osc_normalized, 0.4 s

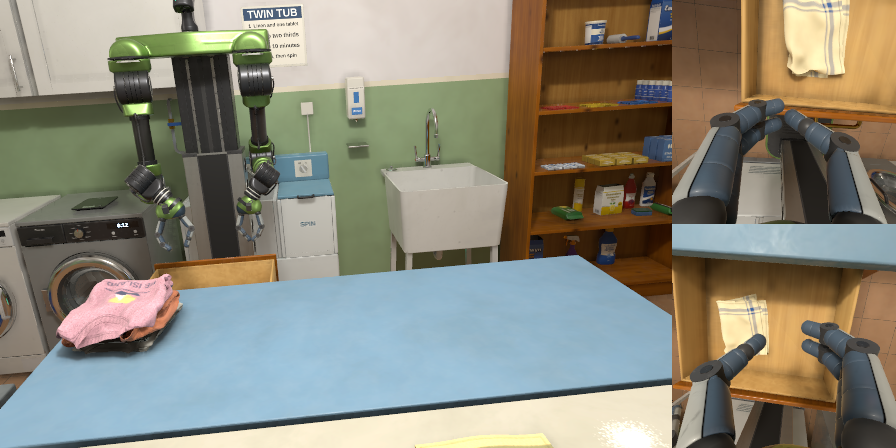R 476 -48 951, 30 11 -95, 19 -98 -5, 39, tips 0 -29 145, 12 27 146, -12 27 146. L 293 166 893, 25 -2 -97, 1 -100 2, 1, tips 0 9 143, 12 -8 145, -12 -9 145. Base. Camera 1958 383 1458, -95 5 -31, 8 100 -6

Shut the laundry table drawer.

[0.000, 0.000, 0.000, 0.000, 0.000, 0.000, 0.39, 0.000, 0.000, 0.000, 0.000, 0.000, 0.000, 0.000, 0.000, 0.000, -0.245, -0.041, -0.153, 0.025, -0.051, 0.003, 0.91, 0.000, 0.078, 0.046, 0.000, -0.062, 0.032, 0.000, -0.060, 0.031, 0.000, 0.000, 0.000]
